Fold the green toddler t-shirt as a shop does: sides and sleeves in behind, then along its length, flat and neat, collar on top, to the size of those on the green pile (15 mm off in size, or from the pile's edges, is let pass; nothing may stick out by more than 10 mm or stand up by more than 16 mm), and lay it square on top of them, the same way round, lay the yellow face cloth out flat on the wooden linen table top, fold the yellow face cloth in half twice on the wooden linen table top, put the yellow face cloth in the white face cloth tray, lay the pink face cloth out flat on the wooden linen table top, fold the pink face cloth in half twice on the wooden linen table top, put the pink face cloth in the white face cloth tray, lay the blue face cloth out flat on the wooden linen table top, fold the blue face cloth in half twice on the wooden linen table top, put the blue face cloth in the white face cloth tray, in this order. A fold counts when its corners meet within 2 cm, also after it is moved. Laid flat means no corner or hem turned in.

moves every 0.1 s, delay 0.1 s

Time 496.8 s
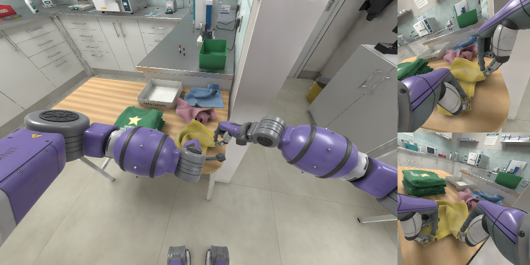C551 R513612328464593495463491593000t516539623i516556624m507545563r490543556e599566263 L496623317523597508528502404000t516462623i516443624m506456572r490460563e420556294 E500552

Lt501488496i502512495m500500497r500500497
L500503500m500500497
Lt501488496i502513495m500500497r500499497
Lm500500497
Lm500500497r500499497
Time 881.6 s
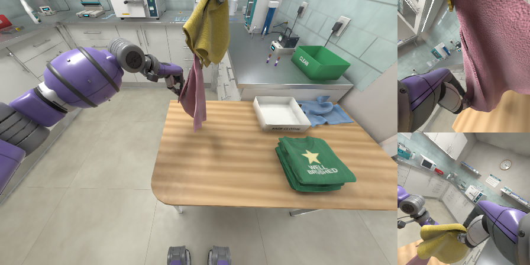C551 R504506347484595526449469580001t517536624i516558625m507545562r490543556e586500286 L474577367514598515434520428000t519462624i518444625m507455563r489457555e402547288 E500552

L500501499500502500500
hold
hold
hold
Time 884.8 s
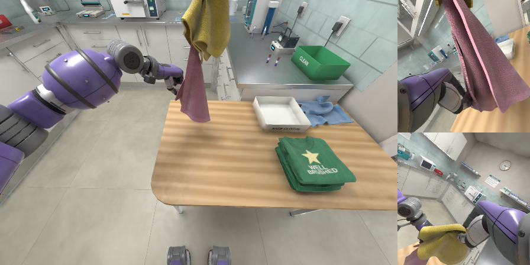C551 R504503348484595526449469580001t517536624i516558625m507545562r490543556e584499286 L474578365515598515431521431000t520462624i519444625m507455563r489457555e402548287 E500552

hold
hold
hold
hold
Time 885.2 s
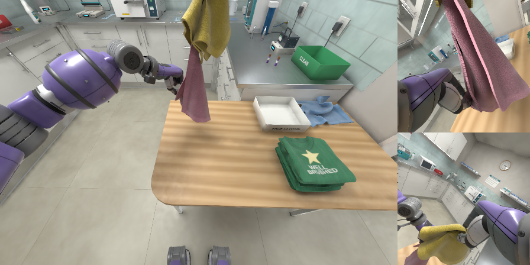C551 R504503348484595526449469580001t517536624i516558625m507545562r490543556e584499286 L474578365515598515431521431000t520462624i519444625m507455563r489457555e402548287 E500552

hold
hold
hold
hold
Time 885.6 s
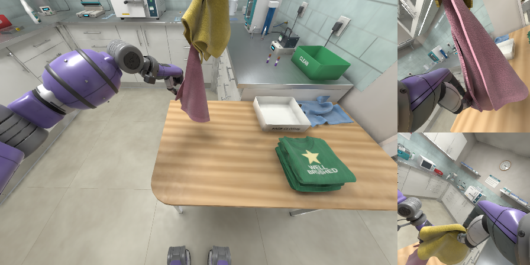C551 R504503348484595526449469580001t517536624i516558625m507545562r490543556e584499286 L474578365515598515431521431000t520462624i519444625m507455563r489457555e402548287 E500552

hold
hold
hold
hold
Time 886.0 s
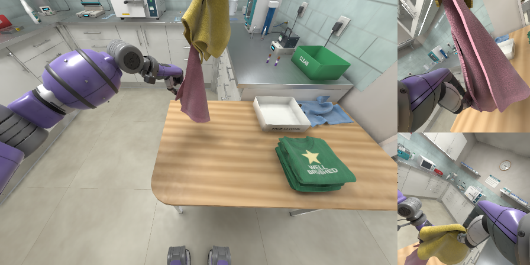C551 R504503348484595526449469580001t517536624i516558625m507545562r490543556e584499286 L474578365515598515431521431000t520462624i519444625m507455563r489457555e402548287 E500552

hold
hold
hold
Lt497485494i500514494
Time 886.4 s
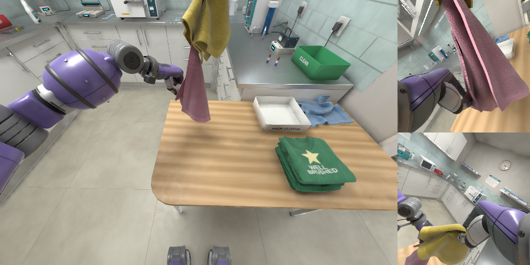C551 R504503348484595526449469580001t517536624i516558625m507545562r490543556e584499286 L474578365515598515431521431000t520462624i519444625m507455563r489457555e402548287 E500552

Lt497486495i500513495
Lt497487495i500512495m500500501r500500501
Lt498494498i501506498m500501504r501501504
Lt497503500i500497500m500501509r501503507
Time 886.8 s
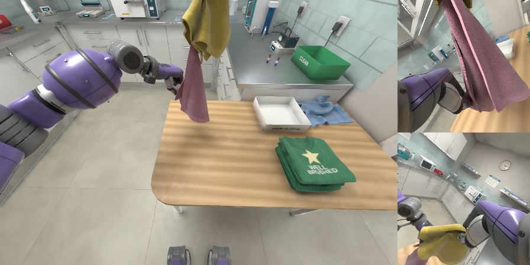C551 R504503348484595526449469580001t517536624i516558625m507545562r490543556e584499286 L474578365515598515431521431000t518462624i516444625m507455563r489457556e402548287 E500552

Lt497507501i499494501m500501506r500501506
Lt497508501i499494501r500501506
Li499495501m499500502r500500505
Lt499505500i499496500r500501503
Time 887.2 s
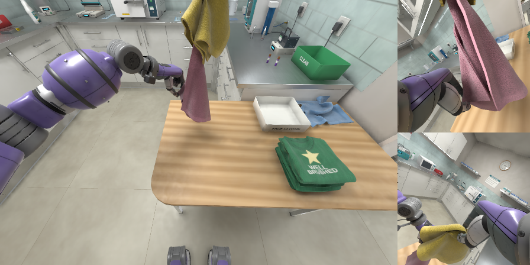C551 R504503348484595526449469580001t517536624i516558625m507545562r490543556e584499286 L474578365515598515431521431005t516468624i515439625m507456570r490459563e402548287 E500552

Lt500502500i500497500m500500502
Lm500500502
Lm500500502
L497499501499498499500t500502500i500498500e497496499
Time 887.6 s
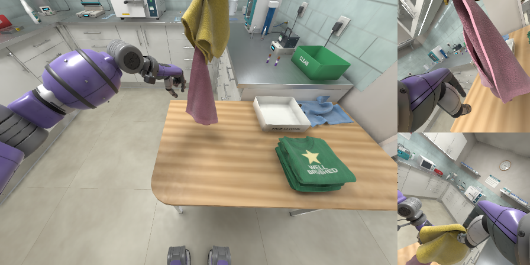C551 R504503348484595526449469580001t517536624i516558625m507545562r490543556e584499286 L474578365515598515431521431011t515472624i515435626m506456573r490460566e402548287 E500552

L492496503497496498500m500500501
L487493505494494497500t500504500i500496500
L487492505493493496500
L486493503493492495500t500504500i499496500
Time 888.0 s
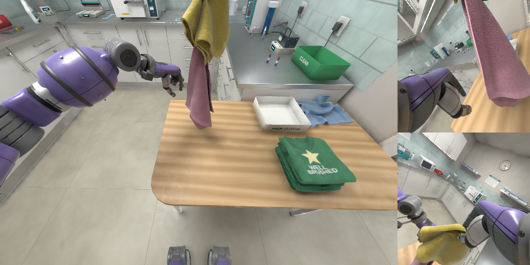C551 R504503348484595526449469580001t517536624i516558625m507545562r490543556e584499286 L472576366516598511435519427014t515474624i516433626m506456574r490460566e401546287 E500552

L486496498492491493500t500502500
L485498494491490492500t500503500i500497500
L485498493491489491500
L486498492491489491500t500503500i500497500
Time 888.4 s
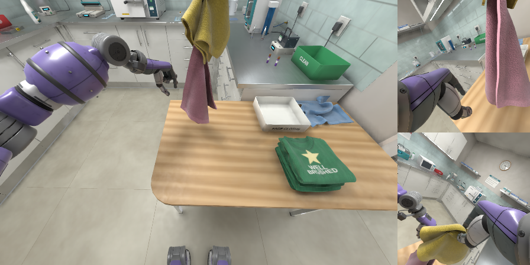C551 R504503348484595526449469580001t517536624i516558625m507545562r490543556e584499286 L466574366525597503447516417020t515477624i515429626m506456574r490460566e398546285 E500552

L486499492491489491500
L485499492491490491500t500503500i499497500
L485498492491490491500i500498500
L487499490492490490500t500503500i500498500
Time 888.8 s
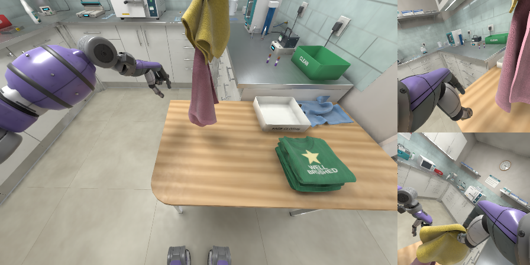C551 R504503348484595526449469580001t517536624i516558625m507545562r490543556e584499286 L461573362537593496462511408024t515480624i515426626m506456574r490460566e394546281 E500552

L492500487494489489500
L497503484495489489500t500502500i500498500
L498503483495489489500
L498503482496490489500t500502500i500498500
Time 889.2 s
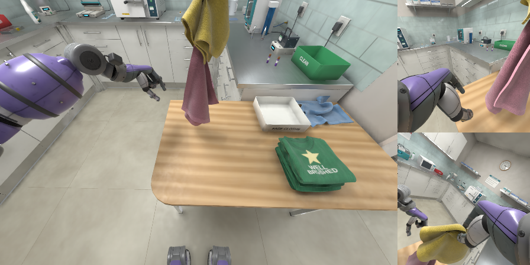C551 R504503348484595526449469580001t517536624i516558625m507545562r490543556e584499286 L458573357551586494477507403028t515483624i515424626m506456574r490460566e388548274 E500552

L498503482496490489500
L499503482496490489500t501502500i500498500
L499503483495490488500e486497479
L499503486496491490500
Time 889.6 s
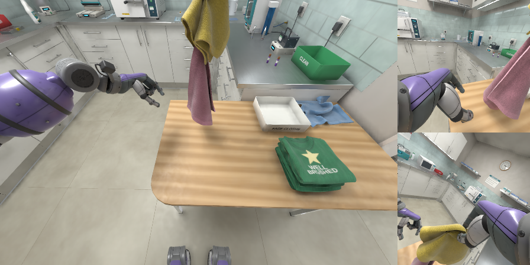C551 R504503348484595526449469580001t517536624i516558625m507545562r490543556e584499286 L458574349566575498494503400031t515485624i515421626m506456574r490460566e381548264 E500552

L499502492t500501500
hold
hold
hold
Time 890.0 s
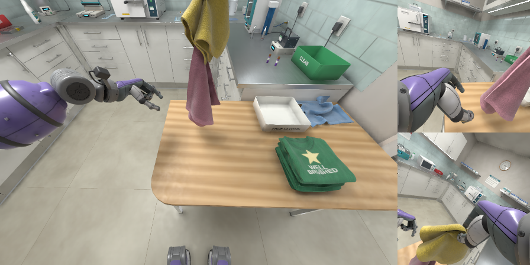C551 R504503348484595526449469580001t517536624i516558625m507545562r490543556e584499286 L458574347571571500501500400032t515486624i515421626m506456574r490460566e379548261 E500552

hold
hold
hold
hold
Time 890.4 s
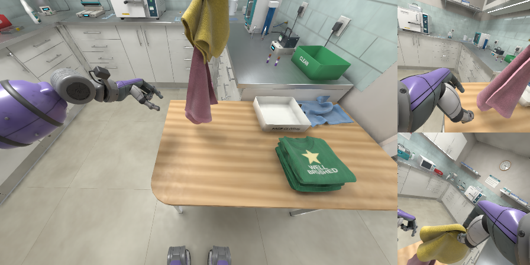C551 R504503348484595526449469580001t517536624i516558625m507545562r490543556e584499286 L458574347571571500500500400032t515486624i515421626m506456574r490460566e379548261 E500552

hold
hold
hold
hold
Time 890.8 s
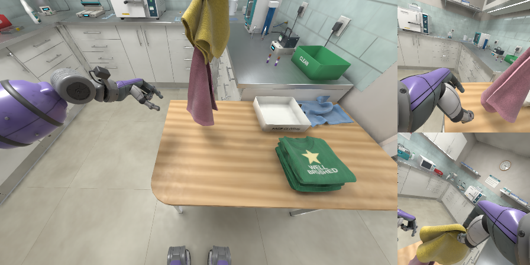C551 R504503348484595526449469580001t517536624i516558625m507545562r490543556e584499286 L458574347571571500500500400032t515486624i515421626m506456574r490460566e379548261 E500552

hold
hold
hold
hold
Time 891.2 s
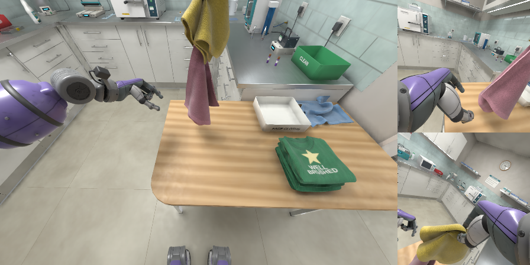C551 R504503348484595526449469580001t517536624i516558625m507545562r490543556e584499286 L458574347571571500500500400032t515486624i515421626m506456574r490460566e379548261 E500552

hold
hold
hold
hold
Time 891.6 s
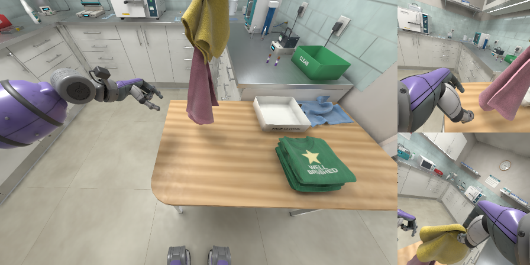C551 R504503348484595526449469580001t517536624i516558625m507545562r490543556e584499286 L458574347571571500500500400032t515486624i515421626m506456574r490460566e379548261 E500552

hold
hold
hold
hold
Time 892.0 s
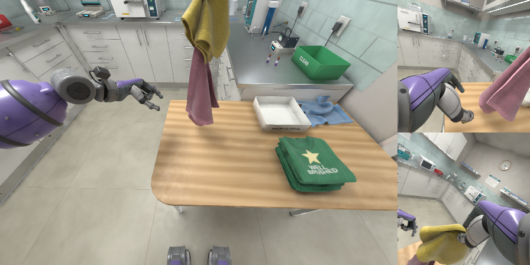C551 R504503348484595526449469580001t517536624i516558625m507545562r490543556e584499286 L458574347571571500500500400032t515486624i515421626m506456574r490460566e379548261 E500552

hold
hold
hold
hold
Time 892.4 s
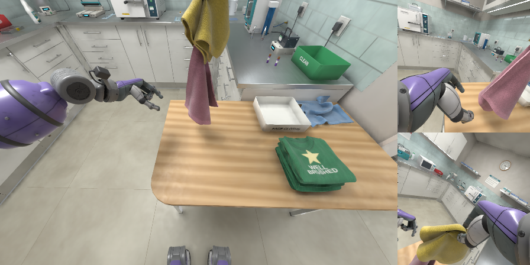C551 R504503348484595526449469580001t517536624i516558625m507545562r490543556e584499286 L458574347571571500500500400032t515486624i515421626m506456574r490460566e379548261 E500552

hold
hold
hold
hold
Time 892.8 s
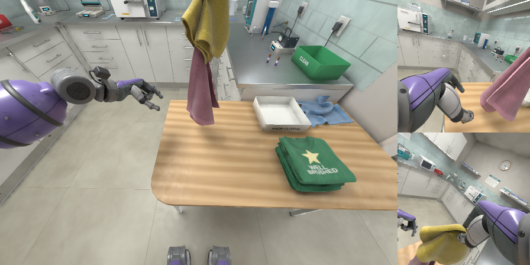C551 R504503348484595526449469580001t517536624i516558625m507545562r490543556e584499286 L458574347571571500500500400032t515486624i515421626m506456574r490460566e379548261 E500552

hold
hold
hold
hold
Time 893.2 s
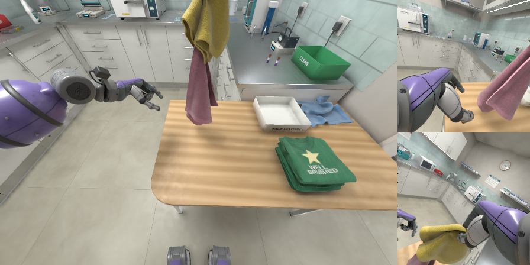C551 R504503348484595526449469580001t517536624i516558625m507545562r490543556e584499286 L458574347571571500500500400032t515486624i515421626m506456574r490460566e379548261 E500552

hold
hold
hold
hold
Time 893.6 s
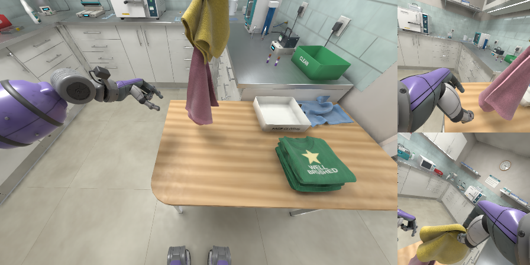C551 R504503348484595526449469580001t517536624i516558625m507545562r490543556e584499286 L458574347571571500500500400032t515486624i515421626m506456574r490460566e379548261 E500552

hold
L501501504500502500500t500498500i500502500
L502503509500505500500t500499500i500501500
L504504512500508500500t500495499i500505499m500500499
L505505512500509500500t500498500i500502500m500501500
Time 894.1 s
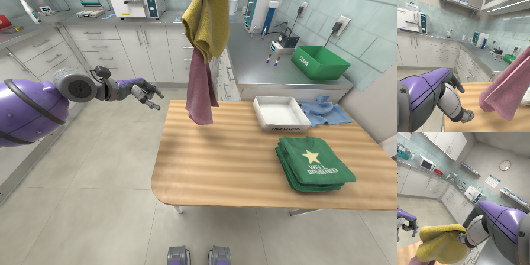C551 R504503348484595526449469580001t517536624i516558625m507545562r490543556e584499286 L458575348571571498497500400031t515485624i515422626m506456574r490460566e380549263 E500552

L507505512500510500500t500496500i500504500m500500499
L508506511500511500500t500492499i501509499m500500498r500499498
L510505509500511500500t500499500i500501500m500500501r500499500
L512505507500512500500t500495499i500506499m499500500r500500499
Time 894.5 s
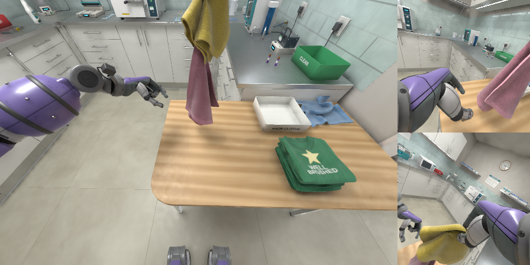C551 R504503348484595526449469580001t517536624i516558625m507545562r490543556e584499286 L461577353570571488483500401023t515480624i515427625m506457573r490460565e386552270 E500552

L514506504500513500500t499501501i499498501m500500502r500501501
L515506502500512500500t500498500i500503500m500499500
L516506501500512500500t500500501i500499500m500500501r500500501
L516505500501512500500t500496499i500505499
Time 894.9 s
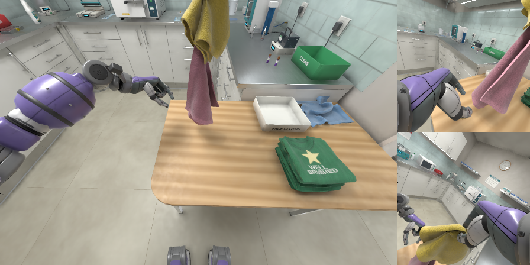C551 R504503348484595526449469580001t517536624i516558625m507545562r490543556e584499286 L466579354567570475466500406020t515478624i515429625m506457574r490460566e393555276 E500552

L517506498501511500500t501491498i501509498m500500498r500499498
L518505497500509501500t500498500i500501500m500499500r501500500
L519505493500505501500t500495500i500503500m500500499r500500499
L521504490t499504501i499495501m500500502r500500501
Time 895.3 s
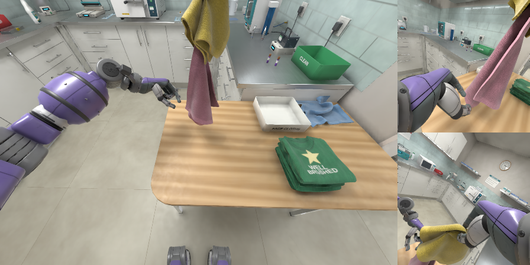C551 R504503348484595526449469580001t517536624i516558625m507545562r490543556e584499286 L472582353562571466452500412011t516471623i516435624m506456573r490459565e399556282 E500552

L520504488m500500501
L518502489r500500501e499500499
L511501493
hold
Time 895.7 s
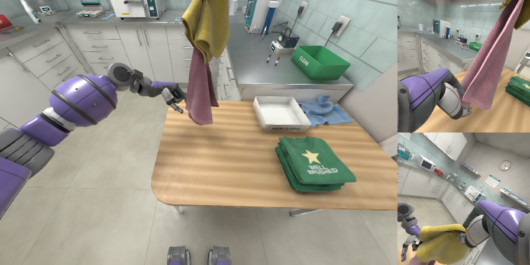C551 R504503348484595526449469580001t517536624i516558625m507545562r490543556e584499286 L481583348561571465450500413017t515475624i515431625m506456574r490460566e400557282 E500552

hold
hold
hold
hold
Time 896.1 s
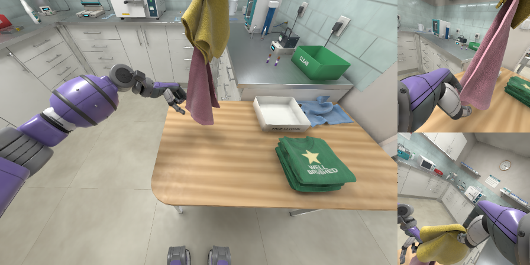C551 R504503348484595526449469580001t517536624i516558625m507545562r490543556e584499286 L482583348561571465451500413017t515475624i515431625m506456574r490460566e400557282 E500552

hold
hold
hold
hold
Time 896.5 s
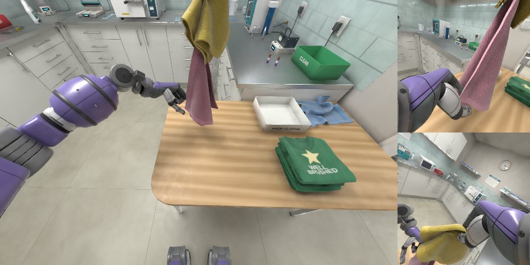C551 R504503348484595526449469580001t517536624i516558625m507545562r490543556e584499286 L482583348561571465451500413017t515475624i515431625m506456574r490460566e400557282 E500552

hold
hold
hold
hold
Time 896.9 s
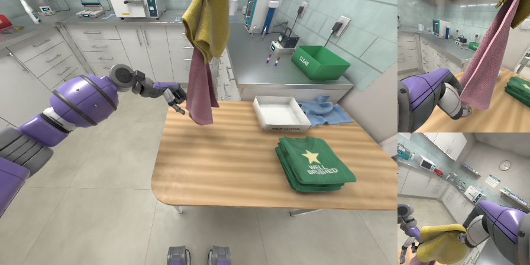C551 R504503348484595526449469580001t517536624i516558625m507545562r490543556e584499286 L482583348561571465451500413017t515475624i515431625m506456574r490460566e400557282 E500552

hold
hold
hold
hold
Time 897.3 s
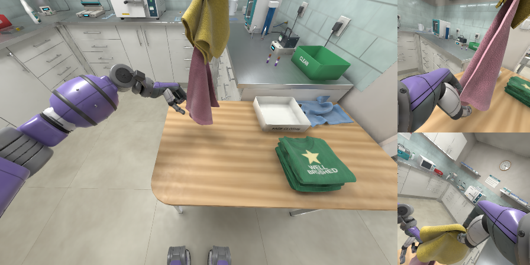C551 R504503348484595526449469580001t517536624i516558625m507545562r490543556e584499286 L482583348561571465451500413017t515475624i515431625m506456574r490460566e400557282 E500552

hold
hold
hold
hold
hold
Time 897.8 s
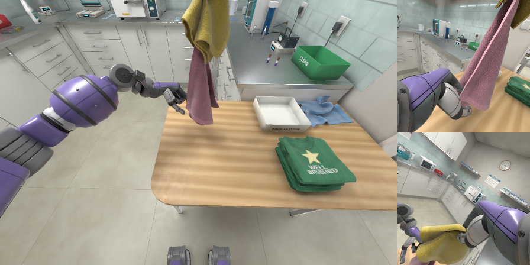C551 R504503348484595526449469580001t517536624i516558625m507545562r490543556e584499286 L482583348561571465451500413017t515475624i515431625m506456574r490460566e400557282 E500552

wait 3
Lt500498500i500502500
L501500501t500497500
Lt501491498i501508498m500500498r500500498
L501501501t500497500i500503500m500500501r500501500
L501501501t500498501i500502501m500500501r500500501
Li499501501m500500501r500500501
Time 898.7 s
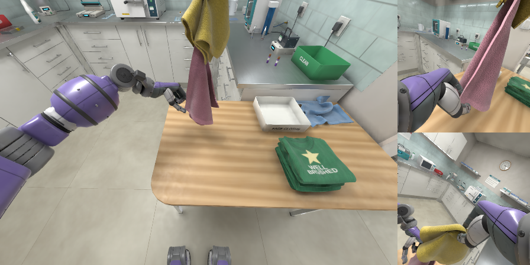C551 R504503348484595526449469580001t517536624i516558625m507545562r490543556e584499286 L482583349561571465451500413009t515469624i516435625m506457574r490460565e400557282 E500552

L501500501t500497500i500504500
L501500502t500495500i500505500
L501500502t500495500i501505500
L501500501t500496500i501505500
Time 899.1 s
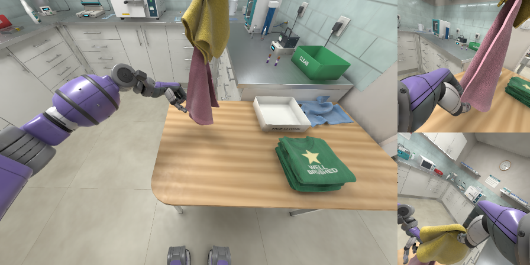C551 R504503348484595526449469580001t517536624i516558625m507545562r490543556e584499286 L482584349561571465451500413003t515466625i516440626m506456574r490460566e401558283 E500552

L501500501t500495500i501505500
L501500501t500495500i500505500
Lt500495500i500505500
Lt499494500i500506500
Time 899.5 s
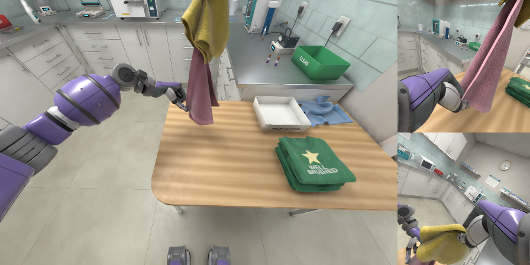C551 R504503348484595526449469580001t517536624i516558625m507545562r490543556e584499286 L483584350561571465451500413000t515463625i516444626m506456574r490460566e402558283 E500552

Lt500492499i501507499
Lt500491499i501508498
Lt500491497
Lt501484494i503517494m500500498r500500498
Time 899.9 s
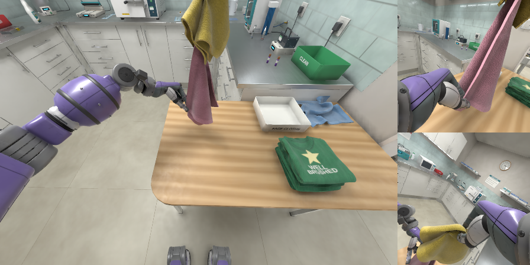C551 R504503348484595526449469580001t517536624i516558625m507545562r490543556e584499286 L483583350561571465451500413000t515462626i516445627m506456574r490460566e402558283 E500552

Lt502477490i504524490m500500497r500500497
Lt503474489i505525489m500500497r500500497
Lm500500497r500500497
Lt502474490m500500497r500500497
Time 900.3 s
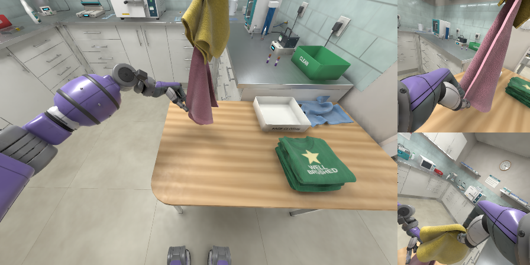C551 R504503348484595526449469580001t517536624i516558625m507545562r490543556e584499286 L483583350561571465451500413000t515462626i516446626m506456571r490460563e402558283 E500552

Lm500500497r500500497
Lm500500497r500500497
Lm500500497r500499497
Lm500500497r500499497
Lm500500497
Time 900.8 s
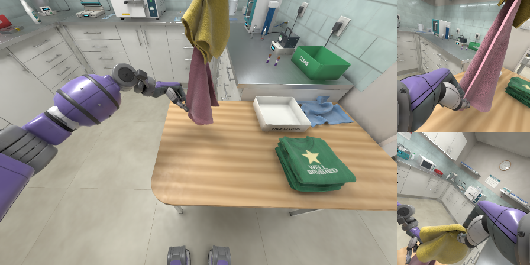C551 R504503348484595526449469580001t517536624i516558625m507545562r490543556e584499286 L483584350561571465451500413000t515462626i516446626m506456566r490459558e402558283 E500552

Lr500499499
Lm500499498r500499499
R503502501 L498499501500499501500r500499499
R506504502 L495497503501498502500r500499499
R510507503 L492494504502497504500
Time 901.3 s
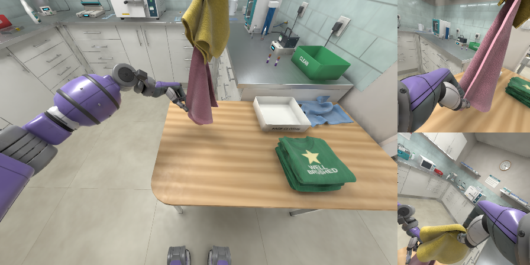C551 R504503348484595526449469580001t517536624i516558625m507545562r490543556e585499286 L483583350561571465451500413000t515462626i516446626m506455563r490458556e402557283 E500552

R512508504500499500500 L490492505502496505500
R514511505 L489491506502495505500
R515512505 L488491506502495506500
R516513506500499500500 L488489507503495506500
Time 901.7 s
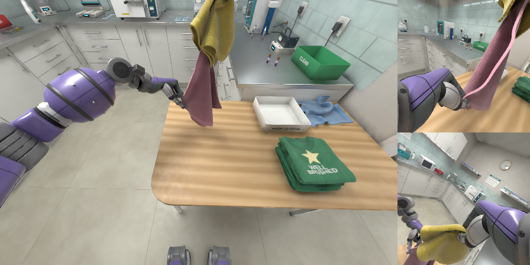C551 R508507349483595526448469580001t517536624i516558625m507545562r490543556e588502285 L479581352558576471456499410000t515462626i516446626m506455563r490457556e399554283 E500552

R517514506 L487487508503494507500
R518517507500499500500 L486486509503494507500
R518518507500499500500 L486485509503494508500
R518519508e511510493 L487484510504494508500
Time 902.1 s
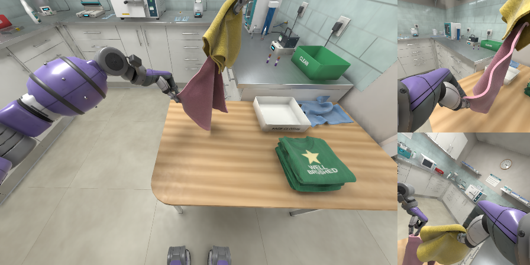C551 R515513352483595526448469579001t517536624i516558625m507545562r490543556e593507283 L473576356553582478463499407000t515462626i516446626m506455563r490457556e397549283 E500552

R518519509500499500500e511509492 L487483510504493508500
R518519509 L488482510504493509500
R518522509501499501500 L489481511504492509500
R518521509 L490480512505493509500
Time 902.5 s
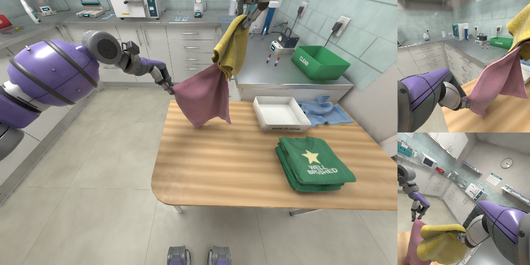C551 R523521355483595526446469579001t517536624i516558625m507545562r490543556e597512280 L467570360545589488472500404000t515462626i516446626m506455563r490457556e395544283 E500552

R517522508 L490481512505493509500
R516521508501500501500 L491481511504493509500
R514521508 L491481511504493508500e504482507
R514519508 L492482511504494508500e504484506
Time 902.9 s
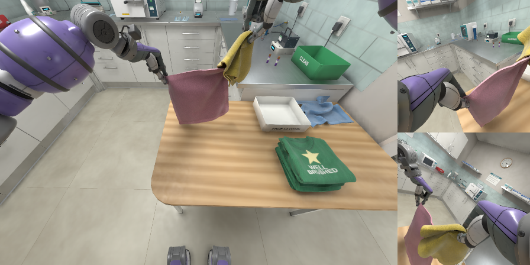C551 R529529359481595527446467578001t517536624i516558625m507545562r490543556e601518277 L463562365534594497482504402000t515462626i516446626m506455563r490457556e396538286 E500552

R512518508501499500500 L493483510504495507500
R511516507 L495486508503496506500
R509513506 L496487507502496505500
R506508503 L497491505501497503500
